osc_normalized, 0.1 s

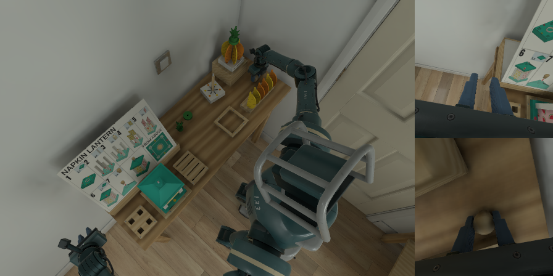R 348 -683 21, 1 1 -100, -43 -90 -1, 30. L 610 392 257, 65 -18 -74, -27 -96 -1, 22. Base. Camera 205 239 1247, 17 -35 -92, -90 -44 1

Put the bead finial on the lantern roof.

[0.001, -0.002, 0.077, 0.000, 0.000, 0.000, 0.99, 0.000, 0.000, 0.000, 0.000, 0.000, 0.000, 0.60, 0.000, 0.000, 0.000]
